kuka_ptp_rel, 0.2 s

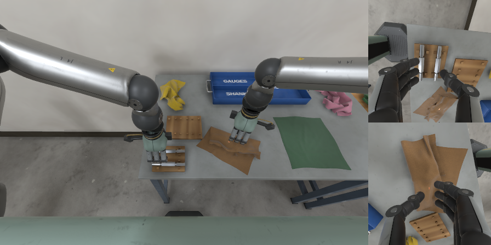R joints 99 45 -114 113 -72 0 -2, 470 -228 96, -1 0 -100, -93 37 1, 20, tips 0 -20 145, 23 18 147, 0 18 147, -23 18 147. L joints 103 25 -112 129 -71 -5 12, 391 92 120, 7 0 -100, 100 1 7, 43, tips 0 31 145, 23 -30 147, 0 -30 147, -23 -30 147. Torso joints 812. Base. Head 0 54. Camera 128 -1 668, 58 0 -81, 0 -100 0

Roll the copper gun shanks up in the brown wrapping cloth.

R: PTP_REL {A1 -1.24, A2 -1.35, A3 -0.09, A4 -0.90, A5 0.56, A6 -0.27, A7 0.01}
R: GRIP(13.5)
R: SET_thumb({thumb_x 0.0, thumb_y 2.0, thumb_z 0.0})
R: SET_index({index_x 0.0, index_y -2.4, index_z 0.0})
R: SET_middle({middle_x 0.0, middle_y -2.6, middle_z 0.1})
R: SET_ring({ring_x 0.0, ring_y -2.9, ring_z 0.0})
L: GRIP(43.2)
